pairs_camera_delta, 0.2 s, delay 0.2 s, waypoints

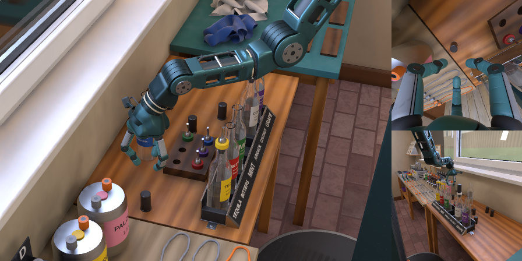R -113 70 1565, -2 79 61, 99 -8 13, 42, tips 0 -30 153, 26 15 152, -25 15 153. Base. Camera 1174, 3 -80 -60

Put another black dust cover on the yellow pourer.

position x=-14 y=+14 z=+11 rotation rx=-0.2 ry=-2.2 rz=-0.7 grip=+1 thumb thumb_x=+0 thumb_y=+0 thumb_z=+0 index index_x=+0 index_y=+0 index_z=+1 middle middle_x=+0 middle_y=+0 middle_z=+0 | base forward=+0 left=+0 turn_left=+0.0
